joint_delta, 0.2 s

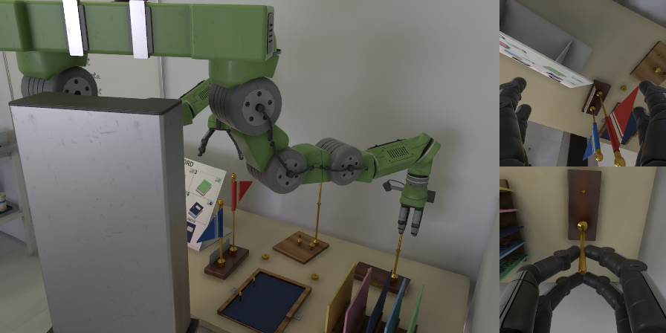R joints 51 29 43 22 37 -114 6, 434 -637 209, 0 -1 -100, 94 -34 0, 2, tips 18 -9 147, 18 9 147, -18 6 145, -18 -6 146. L joints -21 45 34 28 128 137 -121, 636 -19 333, 0 0 -100, 0 -100 0, 126, tips 18 74 147, 18 -74 147, -18 -74 147, -18 74 147. Torso joints 839. Base. Camera -691 -344 815, 92 15 -36, 17 -98 2

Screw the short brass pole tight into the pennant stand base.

R502493520482497505611498t500510496i500487494m500490495r500509496 L500500499500500500500500 B500500500
